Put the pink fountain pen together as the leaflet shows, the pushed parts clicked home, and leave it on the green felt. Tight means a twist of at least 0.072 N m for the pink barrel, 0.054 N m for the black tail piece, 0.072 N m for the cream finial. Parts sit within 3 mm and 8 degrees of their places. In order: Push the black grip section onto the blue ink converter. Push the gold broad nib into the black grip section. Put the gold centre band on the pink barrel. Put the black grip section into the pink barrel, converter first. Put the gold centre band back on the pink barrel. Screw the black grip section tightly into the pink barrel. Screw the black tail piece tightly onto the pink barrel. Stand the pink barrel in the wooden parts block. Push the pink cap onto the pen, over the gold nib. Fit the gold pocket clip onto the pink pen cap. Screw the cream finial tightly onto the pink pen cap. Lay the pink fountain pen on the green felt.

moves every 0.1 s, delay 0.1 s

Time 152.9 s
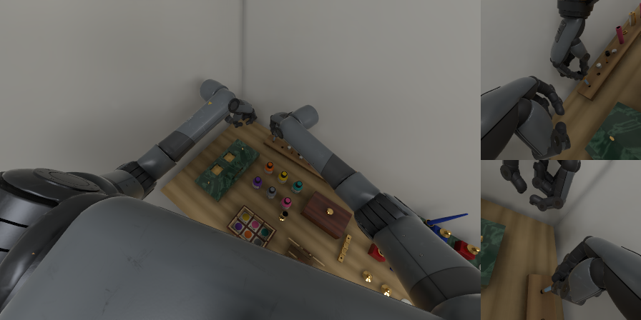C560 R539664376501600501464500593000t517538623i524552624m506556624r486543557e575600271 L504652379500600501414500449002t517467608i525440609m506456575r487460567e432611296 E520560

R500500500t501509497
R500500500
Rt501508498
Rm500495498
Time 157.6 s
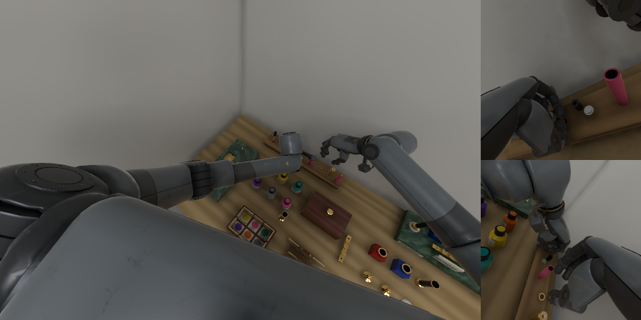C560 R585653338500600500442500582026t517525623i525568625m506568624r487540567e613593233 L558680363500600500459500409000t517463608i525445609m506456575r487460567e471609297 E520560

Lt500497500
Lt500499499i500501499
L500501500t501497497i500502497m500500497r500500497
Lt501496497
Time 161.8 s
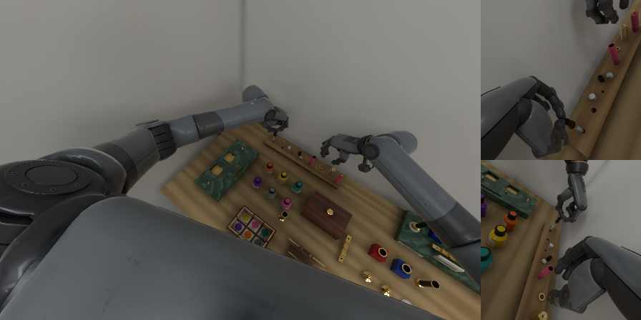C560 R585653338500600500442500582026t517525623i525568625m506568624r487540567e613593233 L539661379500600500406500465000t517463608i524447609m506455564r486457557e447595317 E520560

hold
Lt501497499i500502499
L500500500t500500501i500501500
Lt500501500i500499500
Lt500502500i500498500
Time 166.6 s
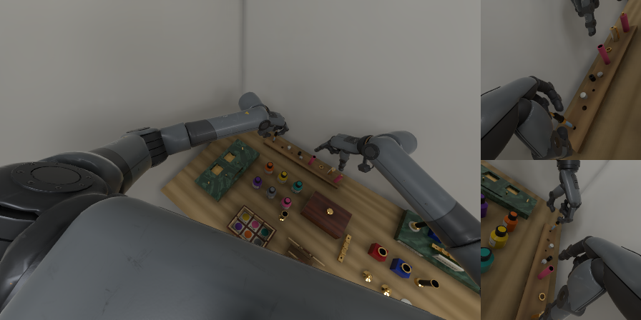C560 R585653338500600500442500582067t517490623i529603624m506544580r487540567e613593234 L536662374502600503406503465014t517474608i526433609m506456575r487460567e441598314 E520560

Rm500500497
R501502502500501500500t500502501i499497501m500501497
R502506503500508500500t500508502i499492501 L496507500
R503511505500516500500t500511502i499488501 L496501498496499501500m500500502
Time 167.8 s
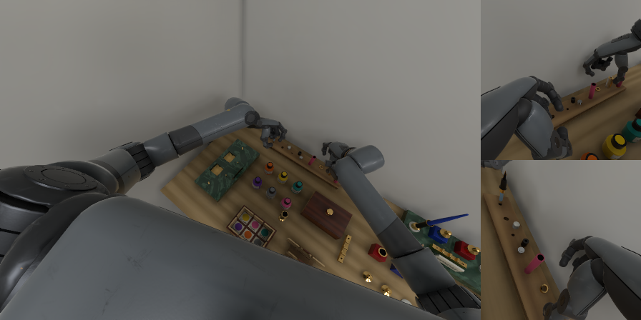C560 R588667342500600500512500599036t517507620i527576609m506544575r487540567e597609229 L536655355535581453425494434014t517475608i526433609m506456575r487460567e432603306 E520560

R501506500t500509491i499495500 L499497470473484487500
R501502499t500509497i499496500 L499496470474484488500
Rt500505499i500499500 L499497469474484488500
R500500500500501500500i500497499m500500499r500500499 L498497469474484487500
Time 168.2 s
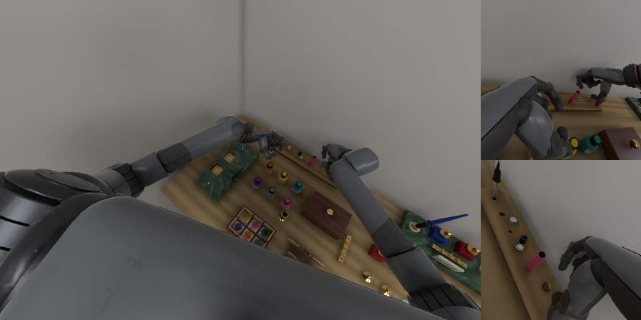C560 R588670342501600500514500599020t517520608i526568609m506544575r487540567e594611230 L536652342562549439441478422014t517475608i526433609m506456575r487460567e425609294 E520560

Rt500499500i500499500m500499500r500500501 L499497468473484487500
Rt500503500m500499500r500500501 L500497469475484488500
Rt500500499m500500501r500500501 L500498473478486489500
Rt501503499i500497499m500500499r500500498 L500498479483490491500
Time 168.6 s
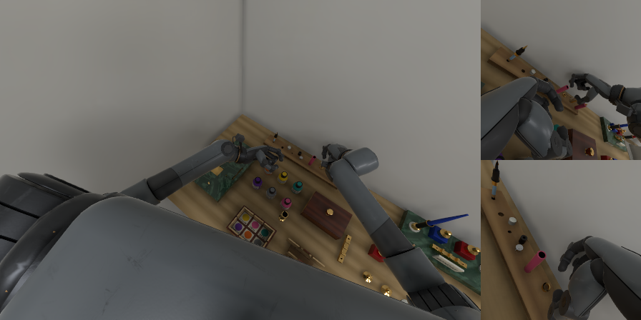C560 R588670342501600499515500599017t517522608i526567609m506543575r487540567e594611230 L536650328582512445454457422014t517475608i526433609m506456575r487460567e421615276 E520560

Rt500502500i500500499m500501500r500500499 L500499488490495495500
R500500500500499500500t500502500i500498499m500500499
Ri500502501m500500501r500500501 L500501500500500500500
Rt500501500
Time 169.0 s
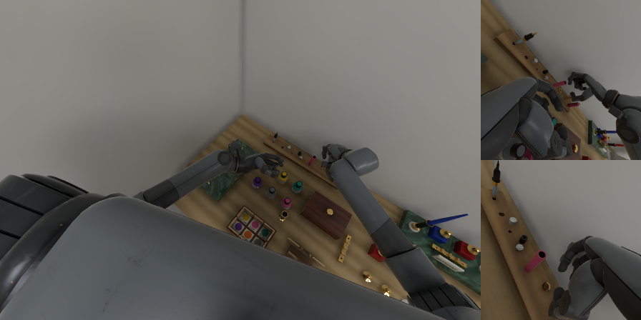C560 R588670342501600500514500599014t517524607i526566608m506544574r487540566e594611230 L536649324587500450457451425014t517475608i526433609m506456575r487460567e420616268 E520560

hold
hold
R498508500501501500500
R497517500
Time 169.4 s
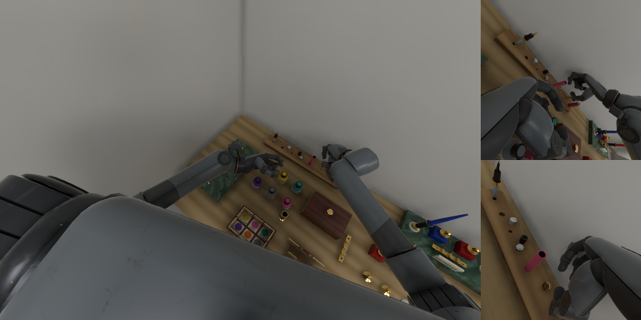C560 R588670342501600500515500599014t517525608i526567609m506544575r487540567e594611230 L536649324587501450457451424014t517475608i526433609m506456575r487460567e420617268 E520560

R498523500
R500524500
R499518500
R500509500
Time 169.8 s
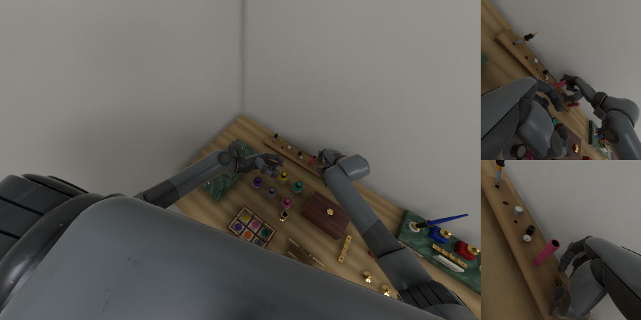C560 R588680342501600500515500599014t517525608i526567609m506544575r487540567e591613231 L536649324587501450457451424014t517475608i526433609m506456575r487460567e420616268 E520560

hold
hold
R500500500
hold
Rt500503500i500497500
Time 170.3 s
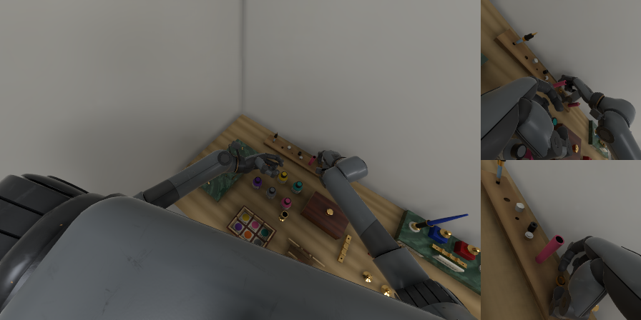C560 R588681342501600500515499599014t517525608i526567609m506544575r487540567e590613231 L536649324586501450457451424014t517475608i526433609m506456575r487460567e420616268 E520560

Rt500505500i500495500
Ri500495500
Ri500495500
Ri500495500
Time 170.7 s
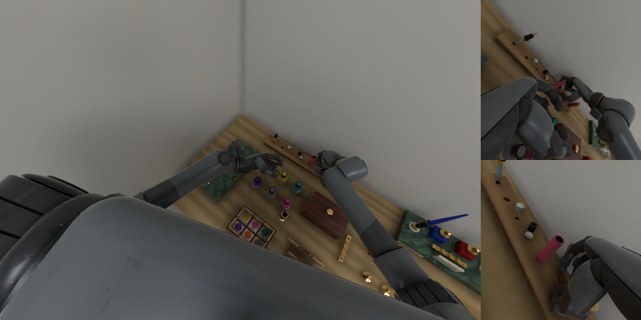C560 R588681342501600500515499599007t517529608i525563609m506544575r487540567e590613231 L536649324586501450457451424014t517475608i526433609m506456575r487460567e420616268 E520560

Rt500501500i500495500
Rt500502500i500495500
Rt500503500i500495500
Rt500499499i500499499
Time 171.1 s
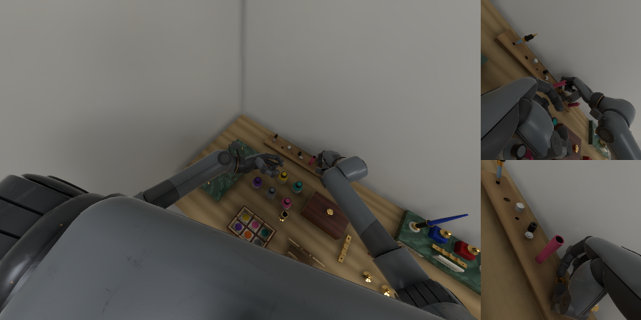C560 R588681342501600500515499599003t517531608i525557610m506544575r487540567e590613231 L536649324586501450457451424014t517475608i526433609m506456575r487460567e420616268 E520560

R500501500t500502499i500497498m500500498r500500499
Rt501503498i500496497m500500497r500500497
Rt501504499
Rt501504499m500500497r500500497
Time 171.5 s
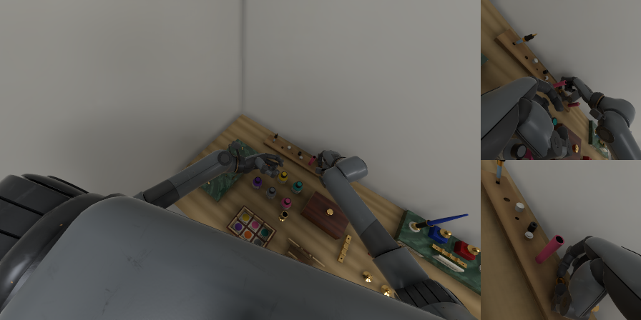C560 R588681342501600500515499599003t517531607i525557609m506544573r487540565e590613231 L536649324586501450457451424014t517475608i526433609m506456575r487460567e420617268 E520560

Rm500500497r500500497
Rm500500497r500500497
R500499500m500500497r500500497
R500496500
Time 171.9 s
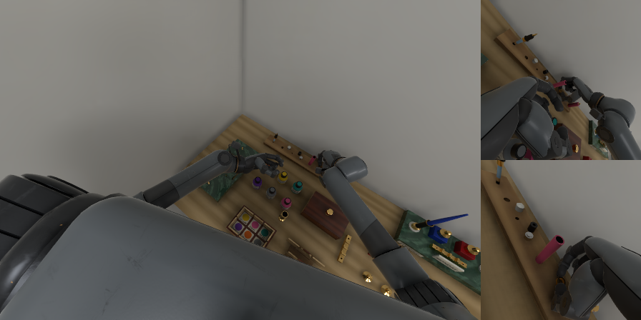C560 R588681342501600500515499599003t517531607i525557609m506544570r487540561e590613231 L536649324586501450457451424014t517475608i526433609m506456575r487460567e420617268 E520560

R500492499m500500497r500501498
R498486500t500502499i500497498
R494481502i500497499m500500499r500501500 L500499500
R485473506m500500501r500500501
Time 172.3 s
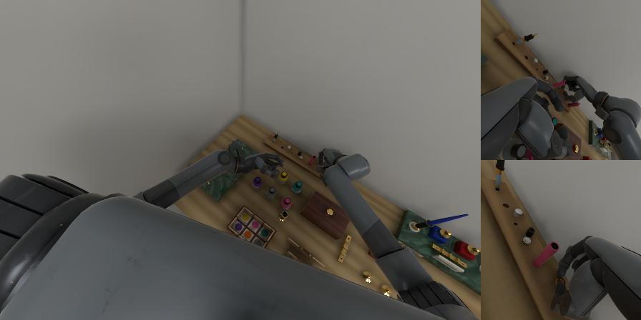C560 R587677342501600500515499599003t517531608i525557609m506544567r487541559e591613230 L536649324586501450457451424014t517475608i526433609m506456575r487460567e420616268 E520560

R477466510
R476470511
R480481508
R489493504
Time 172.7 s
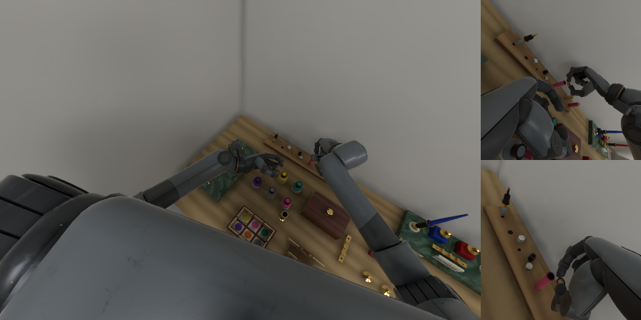C560 R578664346501600501515499599003t517531608i525556609m506544568r487541560e590613233 L536649324586501450457451424014t517475608i526433609m506456575r487460567e420616268 E520560

R498502501
hold
R500502500
hold
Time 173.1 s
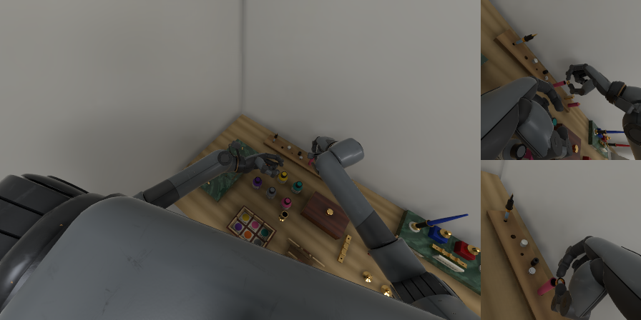C560 R576664346501600500515499599003t517531608i525556609m506544568r487541560e589613234 L536649324586501450457451424014t517475608i526433609m506456575r487460567e420616268 E520560

hold
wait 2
R500500500
R498501500
R497502501
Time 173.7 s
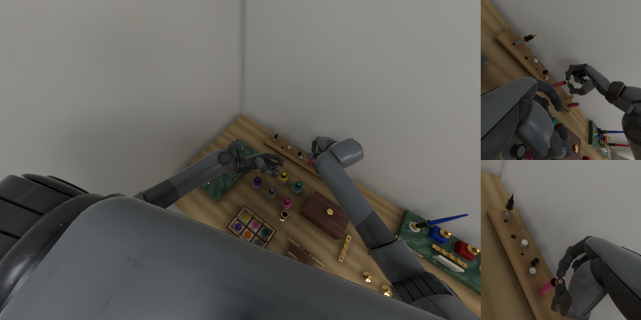C560 R576664346501600500515499599003t517531608i525556609m506544568r487541560e589613235 L536649324586501450457451424014t517475608i526433609m506456575r487460567e420616268 E520560

R497503501
R498503501
hold
R500502499
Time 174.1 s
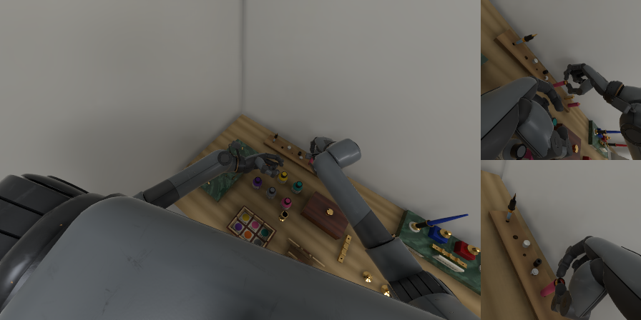C560 R575666347501600500515499599003t517531608i525556609m506544568r487541560e588614235 L536649324586501450457451424014t517475608i526433609m506456575r487460567e420616268 E520560

hold
R500501500
R500500500
hold
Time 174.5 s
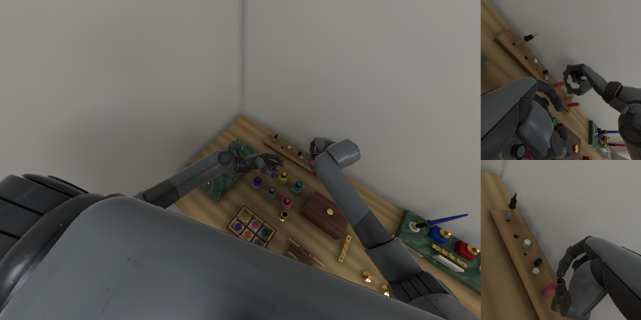C560 R575666347501600500515499599003t517531607i525556609m506544568r487541560e588614235 L536649324586501450457451424014t517475608i526433609m506456575r487460567e420616268 E520560

hold
hold
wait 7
Rt501502500i500498499m500500501r500500501
Rt500501500i500499500m500500501r500500501
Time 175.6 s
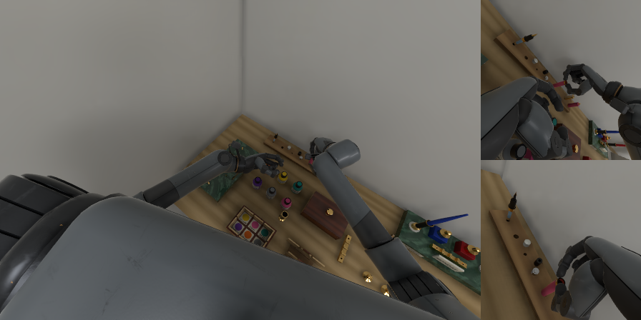C560 R575666347501600500515499599003t517531607i525556609m506544568r487541560e588614235 L536649324586501450457451424014t517475608i526433609m506456575r487460567e420616268 E520560

Rt500499500i500501500m500500499r500500499
Rt500498500i500502500m500500499r500500499
Rt500497500i500503500
R500499500t500494500i501508500m500500503r500500502
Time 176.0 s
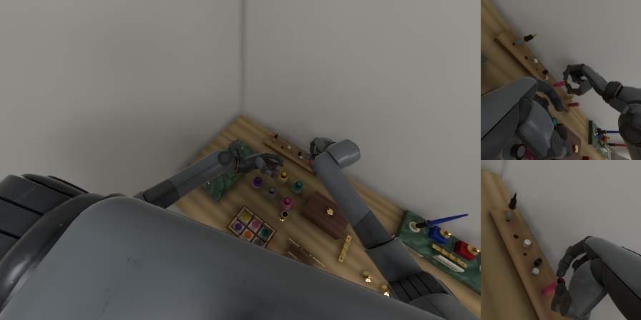C560 R575666347501600500515499599004t517530607i525557609m506544568r487541560e588614235 L536649324586501450457451424014t517475608i526433609m506456575r487460567e420616268 E520560

R500496500t500491501i501511500m500500505r500499504
R500492500t500495500m500500506r500499505
R500484500t500498500r500499504
R500479500r500500503
